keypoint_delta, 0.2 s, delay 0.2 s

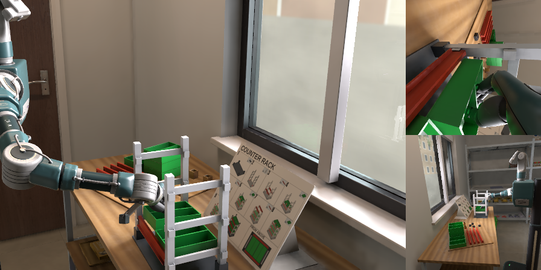R -90 659 1270, 62 71 32, -48 2 88, 0, tips 16 39 125, 25 53 126, 7 53 125, -10 42 56, -22 42 51. Base. Camera 776, 1 30 95, 100 -2 0

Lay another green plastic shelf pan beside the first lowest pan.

R493523499507491502507491502t501516494i497491497m498493496r500500500l500500500 B500500500
